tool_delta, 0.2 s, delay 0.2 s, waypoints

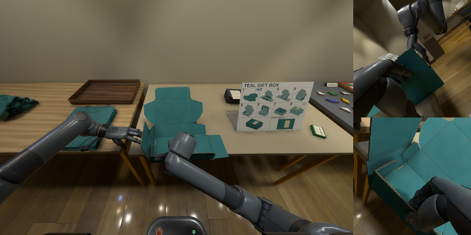R -12 540 271, 3 99 -16, -23 17 96, 0, tips 17 40 123, 24 55 125, 6 53 123, -13 49 120. L -218 516 325, 47 88 2, -88 47 -2, 96, tips 19 12 122, 29 -106 123, 6 -107 125, -18 -106 122. Base. Head 0 45. Camera 1379, 0 71 71, 100 0 0

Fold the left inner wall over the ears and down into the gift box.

R500501501500500500500t507536479i498475487m500491495r500496498 L490486496500500500500t498497501i500503501m500504499r500503500 B500500500
